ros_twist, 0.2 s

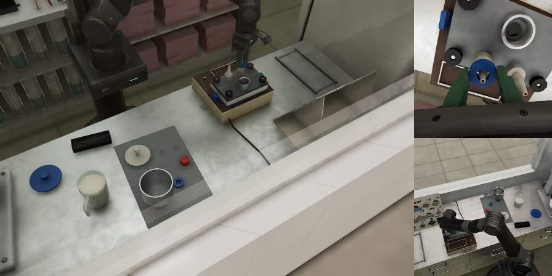R 453 401 173, 0 0 -100, 42 -91 0, 36. Base. Camera 1285 -295 1099, -50 34 -80, 52 85 3

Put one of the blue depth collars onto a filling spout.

twist: {linear: {x: -0.003, y: 0.003, z: -0.079}, angular: {x: 0.00, y: 0.00, z: 0.00}}
gripper: {position: 0.000}
cmd_vel: {linear: {x: 0.000, y: 0.000}, angular: {z: 0.00}}
